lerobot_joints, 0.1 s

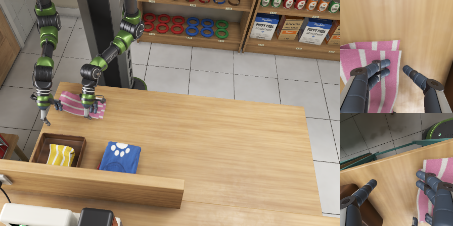R joints -17 1 92 -14 -51 -148, 544 -89 26, 9 12 -99, -99 13 -7, 84, tips 0 -51 146, 12 50 147, -12 50 147. L joints -21 -6 99 -18 -48 -156, 496 92 21, 12 -1 -99, 99 -6 12, 27, tips 0 23 146, 12 -21 146, -12 -21 147. Torso joints 673. Base. Camera 1303 588 1356, -55 -6 -83, -17 99 4
{"right_j1.pos": -16.9, "right_j2.pos": 1.4, "right_j3.pos": 91.9, "right_j4.pos": -14.5, "right_j5.pos": -50.7, "right_j6.pos": -148.2, "right_grip.pos": 67, "right_thumb_x.pos": 0.0, "right_thumb_y.pos": -51.3, "right_thumb_z.pos": 145.6, "right_index_x.pos": 11.5, "right_index_y.pos": 50.2, "right_index_z.pos": 146.7, "right_middle_x.pos": -11.5, "right_middle_y.pos": 50.1, "right_middle_z.pos": 146.6, "left_j1.pos": -21.2, "left_j2.pos": -6.3, "left_j3.pos": 98.7, "left_j4.pos": -17.6, "left_j5.pos": -48.0, "left_j6.pos": -155.5, "left_grip.pos": 21, "left_thumb_x.pos": 0.0, "left_thumb_y.pos": 22.5, "left_thumb_z.pos": 145.6, "left_index_x.pos": 11.5, "left_index_y.pos": -21.2, "left_index_z.pos": 146.4, "left_middle_x.pos": -11.5, "left_middle_y.pos": -21.1, "left_middle_z.pos": 146.6, "t1.pos": 672.7, "forward.pos": 0.0, "left.pos": 0.0, "turn_left.pos": 0.0}

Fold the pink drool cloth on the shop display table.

{"right_j1.pos": -16.9, "right_j2.pos": 1.3, "right_j3.pos": 91.3, "right_j4.pos": -14.7, "right_j5.pos": -50.1, "right_j6.pos": -147.9, "right_grip.pos": 67, "right_thumb_x.pos": 0.0, "right_thumb_y.pos": -50.7, "right_thumb_z.pos": 145.6, "right_index_x.pos": 11.5, "right_index_y.pos": 50.6, "right_index_z.pos": 146.7, "right_middle_x.pos": -11.5, "right_middle_y.pos": 50.5, "right_middle_z.pos": 146.6, "left_j1.pos": -21.2, "left_j2.pos": -6.4, "left_j3.pos": 98.7, "left_j4.pos": -17.6, "left_j5.pos": -47.9, "left_j6.pos": -155.5, "left_grip.pos": 22, "left_thumb_x.pos": 0.0, "left_thumb_y.pos": 22.4, "left_thumb_z.pos": 145.6, "left_index_x.pos": 11.5, "left_index_y.pos": -22.5, "left_index_z.pos": 146.9, "left_middle_x.pos": -11.5, "left_middle_y.pos": -22.0, "left_middle_z.pos": 147.5, "t1.pos": 672.6, "forward.pos": 0.0, "left.pos": -0.2, "turn_left.pos": 0.0}
